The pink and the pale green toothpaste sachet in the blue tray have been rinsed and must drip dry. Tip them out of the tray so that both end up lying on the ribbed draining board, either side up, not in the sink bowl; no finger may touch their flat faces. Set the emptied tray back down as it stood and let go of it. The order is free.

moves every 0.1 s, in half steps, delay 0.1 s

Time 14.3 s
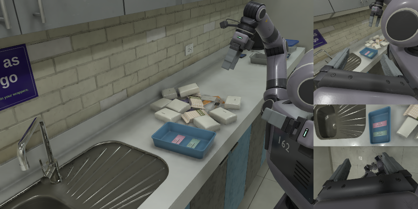C525 R563579499459591490540528587094e625575544 L570579394472512595589542521094e588634305

hold
R498500501
R497502507500502500500
R494506516497504499500
R491510526496508501500
R486516536496512501500
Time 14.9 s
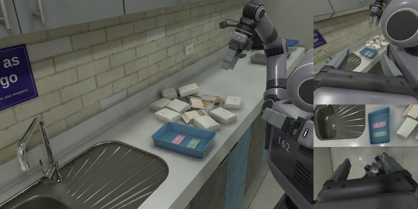C525 R562580501459591490542529586094e625577546 L570579394472512595588542521094e588634305

R481520544496514501500e504524517
R478528551494516499500e503528519
R476536557492516498500e499536524
R472544559492518498500
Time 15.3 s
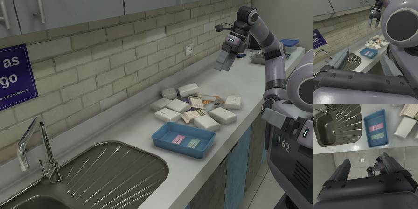C525 R558585511458590490551532580094e625583550 L570579394472512595588542521094e588634305

R469552562493518497500
R468560560494518494500
R466568557496518493500
R462576552497516492500e478554524
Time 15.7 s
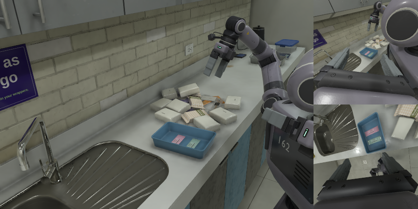C525 R551597525460591490562535570094e622594556 L570579394472512595588542521094e588634304

R461584543499512491500e468558524
R457590533501510490500e464558522
R456590520503508491500e458550516
R455590508505504489500e454552514
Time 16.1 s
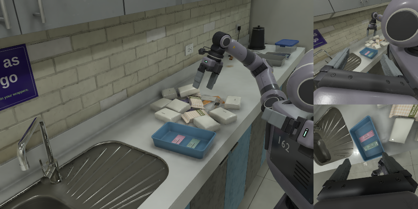C525 R541618534466594493571531563094e615606561 L570579394472512595589542521094e588634305

R453588498508502490500e446548509
R452584489512498492500e444544506
R452578479514494496500e441538501
R454570471517492496500e437530496
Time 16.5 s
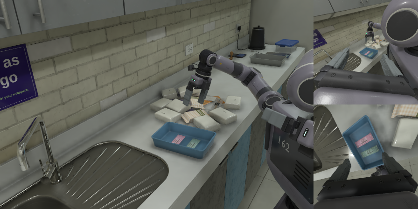C525 R532635533472596498572523565094e603616562 L570579394472512595588542521094e588634304

R456562467519490497500e437524492
R458556463522488500500e439520488
R462546461521488503500e443514487 Le499500498
R464538461522488504500e446506483
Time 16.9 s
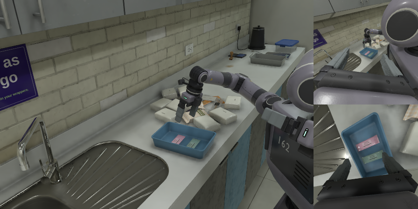C525 R522648525473596510567511573094e589620560 L570579394472512595589542521094e588634304

R466528463523486506500e447498482 Le502498499
R469526465523486506500e456498481
R472516468522486507500e458494480
R476514471519488507500e464492483
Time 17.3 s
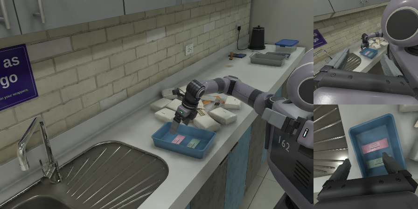C525 R515654517467592523559501581094e579620556 L570579394472512595588542521094e588633304

R479510476517488508500e470490484
R483506478516490509500e473492485
R486504483514492507500e481488489
R489502488511492505500
